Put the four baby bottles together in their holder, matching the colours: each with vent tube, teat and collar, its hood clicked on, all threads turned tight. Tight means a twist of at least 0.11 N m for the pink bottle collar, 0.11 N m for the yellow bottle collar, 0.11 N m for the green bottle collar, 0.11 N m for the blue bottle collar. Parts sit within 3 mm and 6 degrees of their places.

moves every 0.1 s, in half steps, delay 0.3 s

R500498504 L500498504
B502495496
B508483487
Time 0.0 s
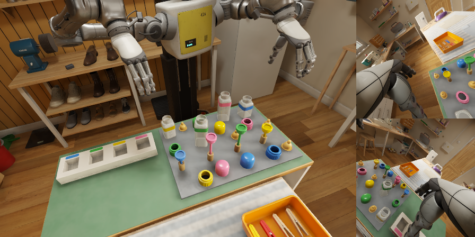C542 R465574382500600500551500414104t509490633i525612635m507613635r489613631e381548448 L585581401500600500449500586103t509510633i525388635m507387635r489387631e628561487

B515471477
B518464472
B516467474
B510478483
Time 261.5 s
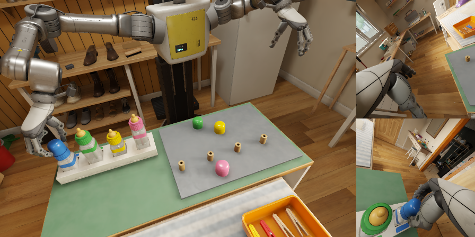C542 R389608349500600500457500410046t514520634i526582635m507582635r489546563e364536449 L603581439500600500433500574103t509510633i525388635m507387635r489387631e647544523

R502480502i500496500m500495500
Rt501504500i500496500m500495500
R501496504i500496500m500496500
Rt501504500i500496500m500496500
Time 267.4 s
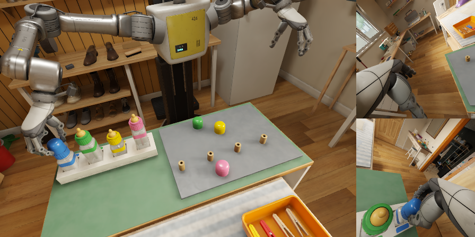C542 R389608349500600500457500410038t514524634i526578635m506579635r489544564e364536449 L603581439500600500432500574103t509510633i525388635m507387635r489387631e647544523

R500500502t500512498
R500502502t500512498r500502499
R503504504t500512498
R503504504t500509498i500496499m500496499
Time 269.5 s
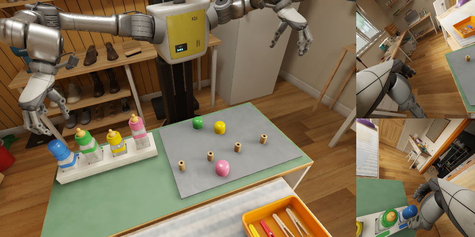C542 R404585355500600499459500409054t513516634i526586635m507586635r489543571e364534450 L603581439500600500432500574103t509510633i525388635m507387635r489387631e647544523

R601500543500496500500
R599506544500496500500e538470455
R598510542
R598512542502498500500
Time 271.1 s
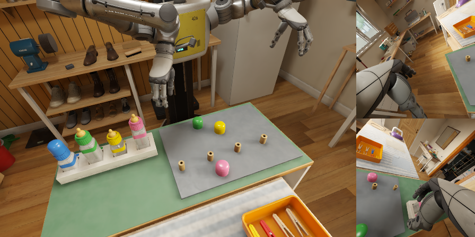C542 R487597389500600500466500406057t513514634i526588635m507587635r489543571e419514408 L603581439500600500432500574103t509510633i525388635m507387635r489387631e647544523

R562572526
R545578520500498498500
R528578514
R511560509500498498500
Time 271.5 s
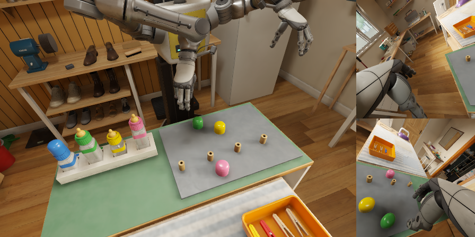C542 R502608395499600500468500405057t513514634i526588635m507587635r489543571e437517402 L603581439500600500432500574103t509510633i525388635m507387635r489387631e647544523

R501538504e519522491
R496516503
R498502500
hold
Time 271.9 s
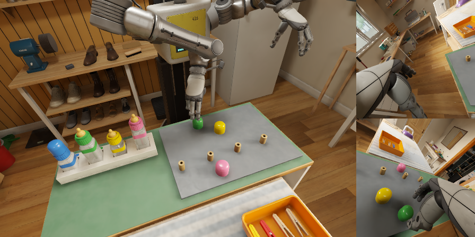C542 R510625398499600500469500405057t513514634i526588635m507587635r489543571e451527397 L603581439500600500432500574103t509510633i525388635m507387635r489387631e647544523

hold
hold
hold
R496500501
R494500501
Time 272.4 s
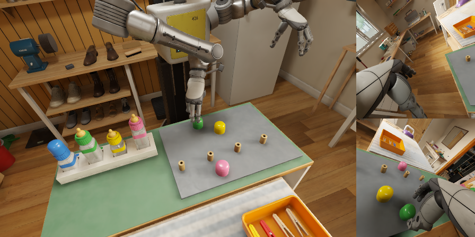C542 R510626398500600500469500405057t513514634i526588635m507587635r489543571e452527397 L603581439500600500432500574103t509510633i525388635m507387635r489387631e647544523

hold
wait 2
R498508500
R496520501t500502500i500498500m500498500
R496536503t501505500i500495500m500495500
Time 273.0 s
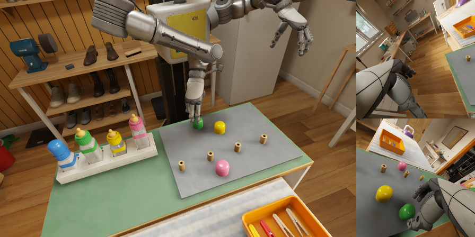C542 R509626398500600500469500405057t513514634i526588635m507587635r489543571e451528397 L603581439500600500432500574103t509510633i525388635m507387635r489387631e647544523

R496544503t501509500i500491500m500491500
R498538500t502510500i500490500m500495500
R498526500t501504500i500495500m500495500
R498512502t500500499i500499500m500499500
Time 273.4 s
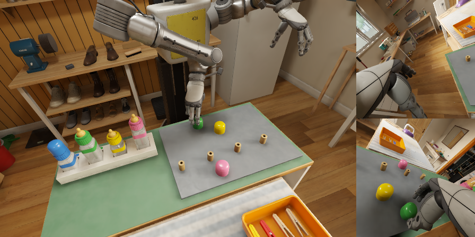C542 R509632398500600500469500405051t513517634i526584635m507584635r489543571e453532395 L603581439500600500432500574103t509510633i525388635m507387635r489387631e647544523

Rt500504499i499498499m500497499
Rt501510498i499496499m500496499r500500497
Rt501512498i499495499m500496499
R498496500t500511498i499494499m500496499r500500497
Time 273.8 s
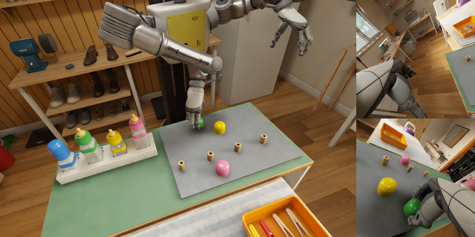C542 R509637398500600500469500405041t514521634i526579636m507579636r489543571e454535395 L603581439500600500433500574103t509510633i525388635m507387635r489387631e647544523

R498482500t500511498i499493499m500495499r500500497
R496464501t500510498r500500497
R492438499498502500500t500510498r500500497
R486416498496502501500t500510498i500494499r500501497
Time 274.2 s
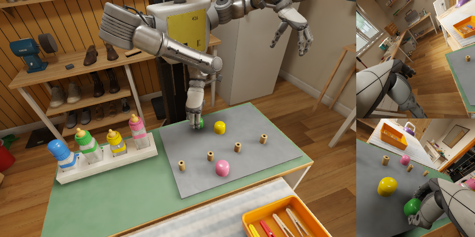C542 R509636398500600500469500405038t514524634i525578635m507578635r489544567e454534395 L603581439500600500432500574103t509510633i525388635m507387635r489387631e647544523

R471404494496504503500t500510498r500501497
R458402485495504505500t500510498r500501497e439436530
R445408479494504503500t500510498r500501498e426442534
R434416474494506503500t500510498
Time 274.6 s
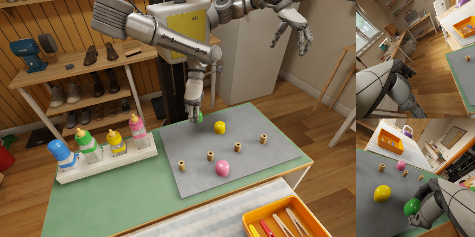C542 R508624397500600499469499405037t514524634i526577635m507577635r489544564e449527397 L603581439500600500433500574103t509510633i525388635m507387635r489387631e647544523

R421426470494506503500t500510498r500502499
R415436467494504503500t500510498
R409446466495504505500t500510498
R406454464495506505500t500510498
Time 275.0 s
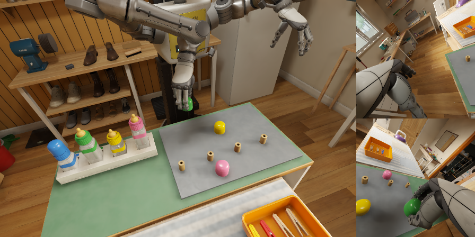C542 R495603392497600494465493407037t514524634i526577635m507577635r489545561e427513406 L603581439500600500433500574103t509510633i525388635m507387635r489387631e647544523

R405462464494506503500t500510498
R404466462494504503500t499510498e406514553
R402472462494504503500t499510498e413520556
R400476463492506503500t499510498
